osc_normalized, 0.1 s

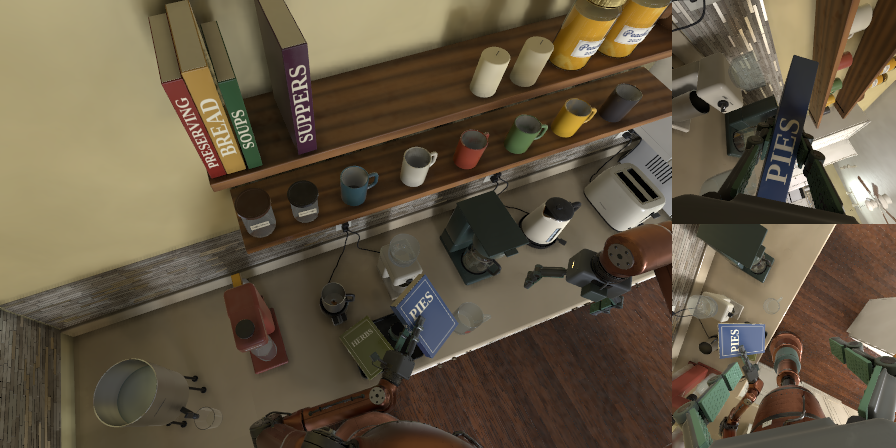R 559 -115 1640, 0 0 -100, 0 -100 0, 138. L 483 141 1239, 100 -4 9, -10 -57 82, 33. Camera 101 239 2499, 43 21 -88, 42 -91 -1

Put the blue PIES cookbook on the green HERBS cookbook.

[0.000, 0.000, 0.000, 0.000, 0.000, 0.000, -1.00, -0.079, 0.062, -0.093, -0.062, 0.065, -0.028, 1.00]
